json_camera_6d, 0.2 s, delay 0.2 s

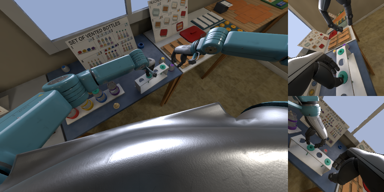R 189 -190 573, 0 42 91, -56 -75 35, 22, tips 15 29 124, 21 65 126, 4 66 125. L 35 -149 633, 0 42 91, -45 81 -38, 22, tips 15 -29 124, 21 -65 125, 4 -66 126. Base. Camera 644, 0 -42 -91
{"right": {"position": [0.189, -0.190, 0.573], "rotation": [-0.826, 0.513, -0.233, -0.563, -0.750, 0.346], "gripper": 0.022, "thumb": [0.015, 0.029, 0.124], "index": [0.021, 0.065, 0.126], "middle": [0.004, 0.066, 0.125]}, "left": {"position": [0.035, -0.149, 0.633], "rotation": [0.896, 0.403, -0.189, -0.445, 0.812, -0.378], "gripper": 0.022, "thumb": [0.015, -0.029, 0.124], "index": [0.021, -0.065, 0.125], "middle": [0.004, -0.066, 0.126]}, "base": [0.000, 0.000, 0.000]}

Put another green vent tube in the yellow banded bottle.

{"right": {"position": [0.189, -0.190, 0.574], "rotation": [-0.826, 0.513, -0.233, -0.564, -0.750, 0.346], "gripper": 0.023, "thumb": [0.015, 0.028, 0.124], "index": [0.021, 0.065, 0.126], "middle": [0.004, 0.066, 0.125]}, "left": {"position": [0.035, -0.141, 0.652], "rotation": [0.896, 0.402, -0.189, -0.444, 0.813, -0.377], "gripper": 0.022, "thumb": [0.015, -0.029, 0.124], "index": [0.021, -0.065, 0.125], "middle": [0.004, -0.066, 0.126]}, "base": [0.000, 0.000, 0.000]}
